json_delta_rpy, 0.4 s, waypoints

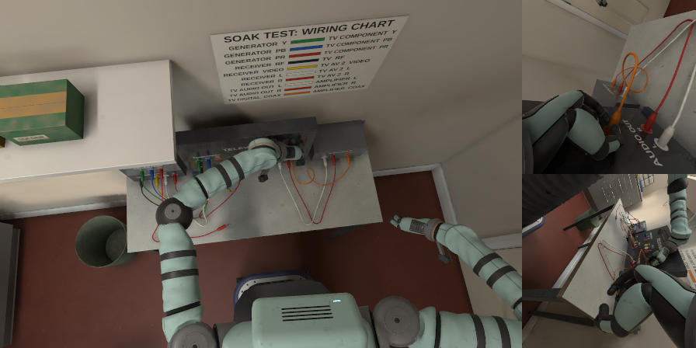R 343 -401 124, 39 -12 -91, 29 96 0, 9, tips 14 24 91, 15 54 92, 5 37 62. L 596 -77 146, 40 -2 -91, 6 100 1, 1, tips 19 -29 91, 16 -49 91, 5 -38 53. Base. Camera 226 63 1218, 28 -3 -96, -11 -99 0

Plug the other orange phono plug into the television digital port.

{"right": {"position": {"x": 0.4, "y": 0.2, "z": 0.0}, "index": {"index_x": 0.0, "index_y": -0.2, "index_z": 0.3}, "middle": {"middle_x": 0.0, "middle_y": -0.6, "middle_z": 0.2}}, "left": {"position": {"x": -7.2, "y": 2.1, "z": 16.2}, "rotation": {"roll": 0.1, "pitch": 0.0, "yaw": 0.0}, "grip": 0.10, "thumb": {"thumb_x": 0.1, "thumb_y": 5.4, "thumb_z": 0.1}, "index": {"index_x": -1.3, "index_y": -4.4, "index_z": 0.0}, "middle": {"middle_x": 0.0, "middle_y": -0.1, "middle_z": 0.7}}, "base": {"forward": -0.1, "left": 0.0, "turn_left": 0.0}}
